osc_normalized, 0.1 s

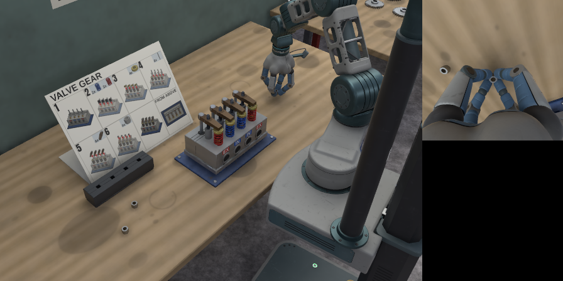R 420 -359 36, 0 0 -100, -11 99 0, 13, tips 0 -15 157, 17 0 157, 0 17 158, -15 0 157. Base. Camera -172 883 996, 43 -61 -67, -82 -58 -1

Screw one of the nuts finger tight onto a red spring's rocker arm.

[-0.007, 0.085, 0.093, 0.000, -0.002, 0.088, 1.00, 0.000, 0.000, 0.000, 0.000, 0.000, 0.000, 0.000, 0.000, 0.000, 0.000, 0.000, 0.000, 0.000, 0.000, 0.000]
